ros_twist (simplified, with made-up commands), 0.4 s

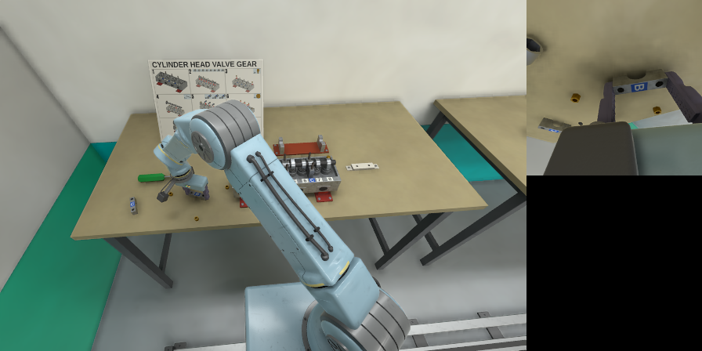R 510 400 21, 0 1 -100, -34 -94 0, 62. Base. Camera 17 178 672, 64 -5 -76, -8 -100 0

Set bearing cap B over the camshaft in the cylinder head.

twist: {linear: {x: 0.000, y: -0.001, z: 0.147}, angular: {x: 0.00, y: 0.00, z: 0.00}}
gripper: {position: 0.053}
cmd_vel: {linear: {x: 0.000, y: 0.000}, angular: {z: 0.000}}
